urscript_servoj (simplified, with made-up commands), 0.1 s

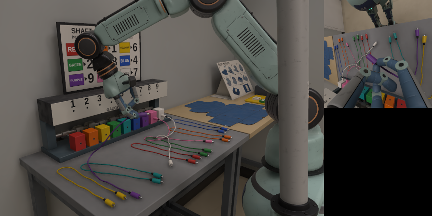R joints -34 28 83 -14 91 -16, 379 203 1057, -29 -40 -87, 50 70 -50, 14, tips 0 28 100, 9 0 142, -8 0 142. Torso joints 272. Base. Camera -174 737 1295, 62 -74 -27, -77 -64 1
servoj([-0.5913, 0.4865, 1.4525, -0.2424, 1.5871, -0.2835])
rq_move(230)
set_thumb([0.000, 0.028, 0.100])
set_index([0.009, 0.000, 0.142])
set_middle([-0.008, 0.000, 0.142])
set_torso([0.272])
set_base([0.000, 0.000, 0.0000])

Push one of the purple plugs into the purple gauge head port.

servoj([-0.5710, 0.4017, 1.5087, -0.3729, 1.5555, -0.5452])
rq_move(255)
set_index([-0.004, -0.001, 0.136])
set_middle([0.006, -0.002, 0.135])
